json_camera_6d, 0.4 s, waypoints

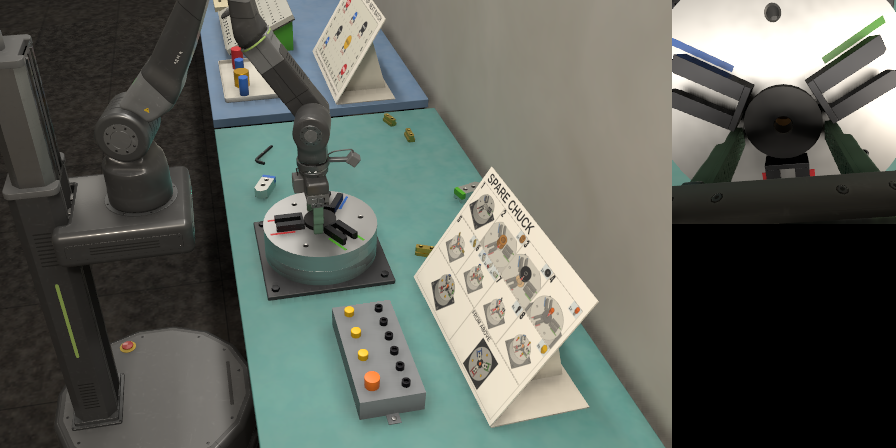R -47 -15 1639, 1 81 59, 20 57 -80, 78. Base. Camera 1051, 0 -81 -59
{"arm": {"position": [-0.047, -0.015, 1.639], "rotation": [0.980, -0.123, 0.155, 0.198, 0.573, -0.795], "gripper": 0.078}, "base": [0.000, 0.000, 0.000]}

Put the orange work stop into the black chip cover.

{"arm": {"position": [-0.041, -0.030, 1.599], "rotation": [0.981, -0.122, 0.151, 0.194, 0.573, -0.796], "gripper": 0.078}, "base": [0.000, 0.000, 0.000]}
